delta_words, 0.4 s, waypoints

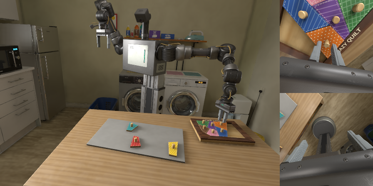R -270 70 1263, 0 100 0, -75 0 66, 110. L 554 475 934, 0 100 0, -31 0 95, 27. Base. Camera 543, 1 32 95, 100 -5 0

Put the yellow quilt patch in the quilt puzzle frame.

R left 1 tipaway 0 L left 116 up 17 near 76 tipaway 0 open 9 B500500500
